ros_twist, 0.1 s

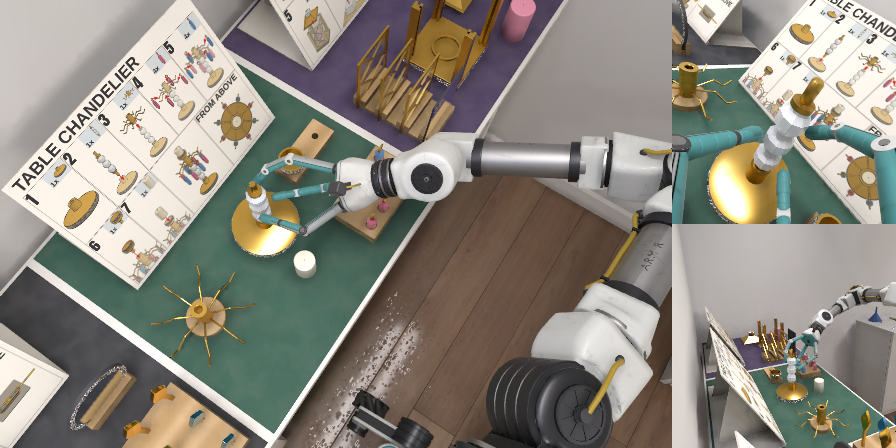R 538 -315 116, 77 46 -45, 50 -87 -3, 52, tips 0 -33 199, 28 16 199, -28 16 199. Base. Camera 227 -51 1078, 19 -28 -94, -84 -54 -1

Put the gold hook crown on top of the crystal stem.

twist: {linear: {x: -0.101, y: -0.057, z: 0.089}, angular: {x: -0.10, y: 0.03, z: 0.09}}
gripper: {position: 0.048}
thumb: {thumb_x: 0.000, thumb_y: 0.027, thumb_z: 0.003}
index: {index_x: -0.028, index_y: -0.018, index_z: 0.000}
middle: {middle_x: 0.031, middle_y: -0.012, middle_z: 0.000}
cmd_vel: {linear: {x: 0.000, y: 0.000}, angular: {z: 0.00}}
